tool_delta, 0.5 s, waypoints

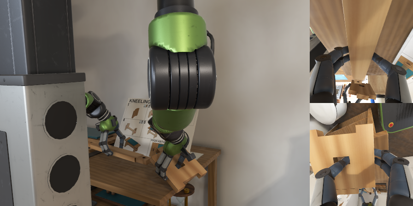R 46 354 857, -14 93 35, -75 13 -65, 50, tips 0 -33 145, 12 34 146, -12 34 146. L -180 354 1091, 22 95 -21, 68 0 73, 43, tips 0 29 144, 12 -31 146, -12 -31 146. Base. Camera 1169, 0 14 99, 100 2 0

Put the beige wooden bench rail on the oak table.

R457513492497435498485t500534487i500469491m500469491 L500500499500500500485t500468488i500530489m500530490 B500500500
